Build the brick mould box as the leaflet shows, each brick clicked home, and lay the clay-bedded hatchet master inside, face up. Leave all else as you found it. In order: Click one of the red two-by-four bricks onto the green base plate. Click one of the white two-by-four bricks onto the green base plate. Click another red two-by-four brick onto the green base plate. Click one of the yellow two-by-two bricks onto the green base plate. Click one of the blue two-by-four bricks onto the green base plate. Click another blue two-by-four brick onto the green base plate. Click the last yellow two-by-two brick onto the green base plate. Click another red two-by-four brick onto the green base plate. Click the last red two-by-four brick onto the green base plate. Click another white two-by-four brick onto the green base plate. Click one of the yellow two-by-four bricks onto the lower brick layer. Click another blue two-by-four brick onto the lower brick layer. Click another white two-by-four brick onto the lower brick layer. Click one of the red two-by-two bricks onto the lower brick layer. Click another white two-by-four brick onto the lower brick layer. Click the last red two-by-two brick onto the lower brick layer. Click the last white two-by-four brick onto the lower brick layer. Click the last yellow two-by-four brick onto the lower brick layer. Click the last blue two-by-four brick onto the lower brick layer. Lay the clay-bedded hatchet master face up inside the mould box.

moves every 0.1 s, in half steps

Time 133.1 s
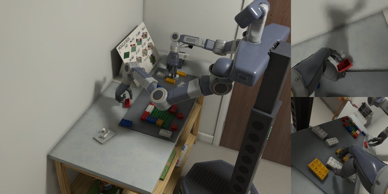C538 R557807709500600500483500401038t515520624i523573625m506574625r491540566l479539559e628756708 L480807635536593503593463505039t515480624i524426625m506426626r490460566l479461559e528752567

hold
hold
R502478499t500493500i500507500m500507500 L506502501498498501500
R502460496499502498500t500484500i500516500m500516500 L508508504498496501500
R502464496493510493500 L507512503
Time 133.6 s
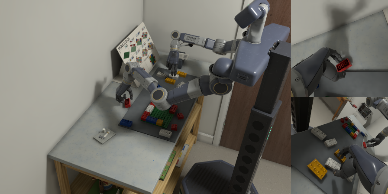C538 R557803709500600500482500402053t515513624i524581625m506581625r491540566l479539560e628755709 L481808636536593502593464507039t515480624i524426625m506426626r490460566l479461559e529752568

R501474497486520486500 L503516501e501498502
R499476498483524482500 L502520499
R498476497482526481500 L501522497t500495500i500505500m500505499
R499478496482526481500 L502518499m500506499
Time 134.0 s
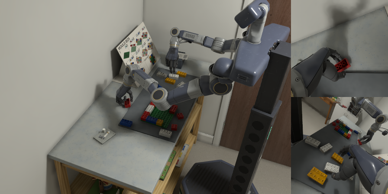C538 R557798709512598486465491407070t515504624i524589625m506589625r491540566l479539560e625752709 L481813636536593502593464507037t515479624i524427626m506427626r490460566l479461559e529753568

R501478494482526483500 L502508499t500495500i500506500m500506500
R503478493482526483500 Lt500496500i500506500m500505500
R502478492482524481500 Lt500501500i499506500m500502500
R499480491482524481500 Lt500495499i499503499m500503499
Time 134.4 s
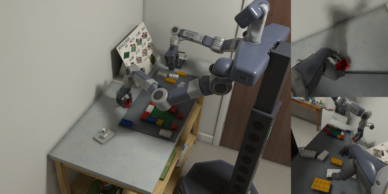C538 R557793707521593469446485417070t515504624i524589625m506589625r491540566l479539560e624751709 L481814636536593502593464507029t515477625i524433626m506432626r490460566l479461559e529753568

R501480490482526481500 L503496498t501482495i498507497m500507497r500499498l500500498
R503482491482526481500 L503480498t503471491i498512496m499512495r500500497
R504480488482526483500 L504460499504502502500t503471490i498514496m499513495l501500497
R504482488482526483500 L510452501515506504500i498515495m499514494r500500497
